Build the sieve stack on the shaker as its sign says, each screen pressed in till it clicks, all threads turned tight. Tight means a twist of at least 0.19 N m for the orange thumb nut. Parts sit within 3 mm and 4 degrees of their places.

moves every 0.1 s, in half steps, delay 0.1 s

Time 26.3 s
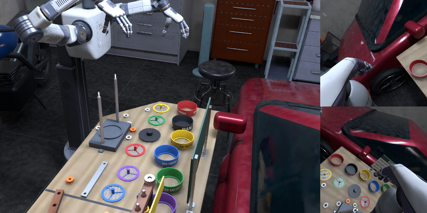C532 R458610584500600500596500473096t515488623i521606624m504606625r487607622l472604602e367607575 L524636652500600500404500527096t515512623i521394624m504394625r487393622l472396602e504616737

hold
Lt500501499i500498499
Lt500508497i500491496m500495498r500498499
Lt499515492i500484491m500490494r500492495l499495497
Lt500520487i500479485m500481487r500485490l499489492
Lt500517487i500483488m500482486r500483488l498482484
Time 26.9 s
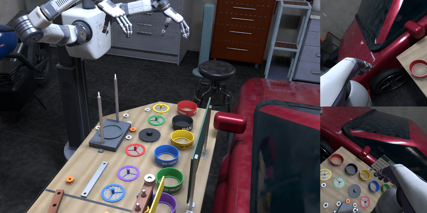C532 R458610584500600500596500473096t515488623i521606624m504606625r487607622l472604602e367607575 L524636652500600500404500527096t515519620i521388622m504389623r487390620l472395602e504616737

Lt500510491i500490490l499487488
Li500495494m500493494r500492494
Lt500501498m500497498r500494495l499496495
Lt500500499
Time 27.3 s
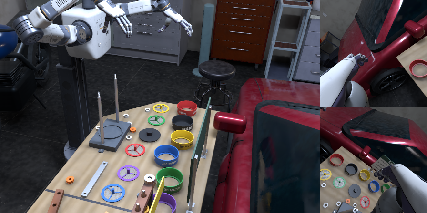C532 R458610584500600500596500473096t515488623i521606624m504606625r487607622l472604602e367607575 L524636652500600500404500527096t515536607i521371608m504371609r487373608l470378587e504616737

B500498500
B500493501
B500485502
B500477503
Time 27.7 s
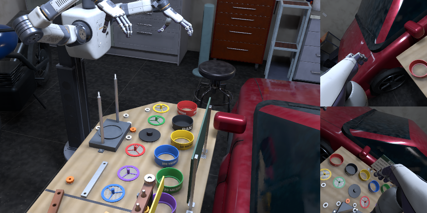C532 R458610584500600500596500473096t515488623i521606624m504606625r487607622l472604602e367607574 L524636651500600500404500527096t515536606i521370607m504370608r487369604l469376585e504616736

B500470504
B500464505
B500457506
B499451506
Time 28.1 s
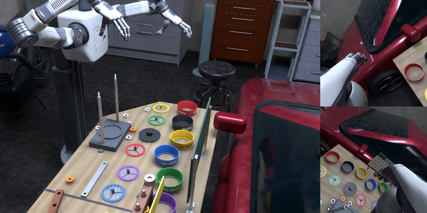C532 R456610572500600500596500474096t515488623i521606624m504606625r487607622l472604602e365607562 L521636641500600500403500526096t515536606i521370607m504370608r487369604l469376585e500616726

B499446507
B499442507
B498437508
B498434509
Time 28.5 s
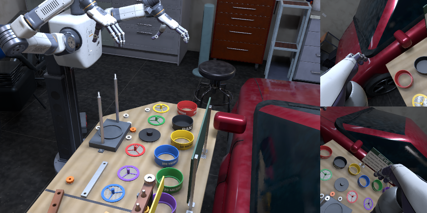C532 R452610552500600500597500476096t515488623i521606624m504606625r487607622l472604602e361607540 L516636622500600500403500524096t515536606i521370607m504370608r487369604l469376585e493616706

B497431510
B496429509
B497429509
B496428509
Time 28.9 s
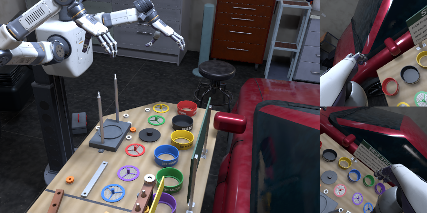C532 R447610525500600500598500478096t515488623i521606624m504606625r487607622l472604602e357607511 L509636597500600500402500521096t515536606i521370607m504370608r487369604l469376585e484616680

B495428510
B495429509
B494431509
B494435509
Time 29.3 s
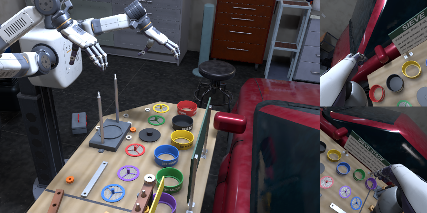C532 R442610497500600500598500481096t515488623i521606624m504606625r487607622l472604602e352607480 L502636570500600500402500519096t515536606i521370607m504370608r487369604l469376585e475616653

B494437509
B494441508
B494446507
B494451506
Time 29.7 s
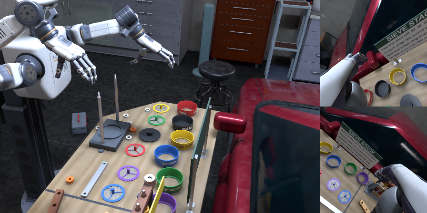C532 R437610473500600500599500484096t515488623i521606624m504606625r487607622l472604602e348607454 L495636547500600500401500516096t515536606i521370607m504370608r487369604l469376585e466616630

B495458505
B496464505
B496470504
B497477503
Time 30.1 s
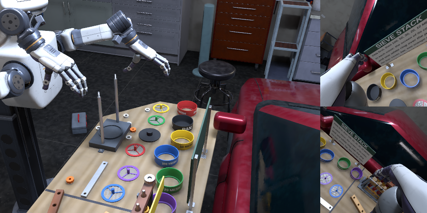C532 R434610456500600500599500485096t515488623i521606624m504606625r487607622l472604602e345607435 L491636531500600500401500515096t515536606i521370607m504370608r487369604l469376585e460616613

B498485502
B499492501
hold
hold
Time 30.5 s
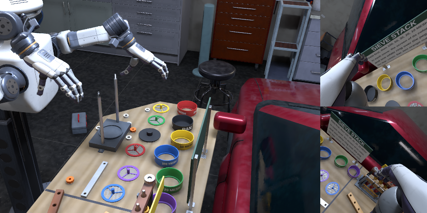C532 R432610449500600500599500486096t515488623i521606624m504606625r487607622l472604602e344607428 L489636525500600500401500514096t515536606i521370607m504370608r487369604l469376585e458616607

hold
hold
hold
hold
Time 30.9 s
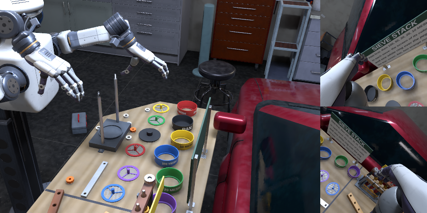C532 R433610450500600500599500486096t515488623i521606624m504606625r487607622l472604602e344607428 L489636526500600500401500514096t515536606i521370607m504370608r487369604l469376585e458616607

hold
hold
L508512510500502500500t500496505i500505505m500505505r500505505l502504505e501496515
L517528518e502498531
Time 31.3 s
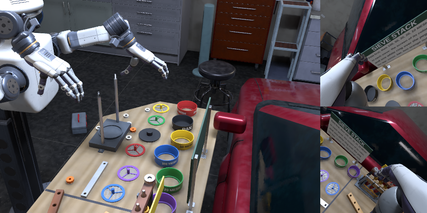C532 R433610449500600500599500486096t515488623i521606624m504606625r487607622l472604602e344607428 L489636525500600500401500514096t515536606i521370607m504370608r487369604l469376585e458616607

L525542527500504500500t500496504i500505504m500506504r500506505e504510540
L532554535500506500500t500496503i500504503m500504503r500504503
L541566541500506500500t500498500i500502501m500502500
L546572546500506500500t500490505i500507503m500504501
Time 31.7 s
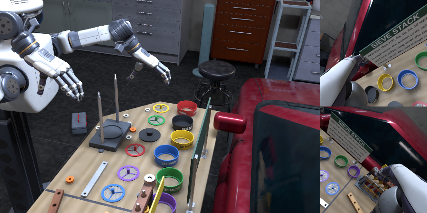C532 R433610449500600500599500486096t515488623i521606624m504606625r487607622l472604602e344607428 L494644531500600500401500517096t515531612i521376612m504376614r487375610l471381591e459619615

L546576548500506500500t500498501i501500500m500501500
L545576550500506500500t500494503i500504502m500502501
L546576548t501487506i500508504m500504502
L547576550500504500500t500504498i500498500m500499501
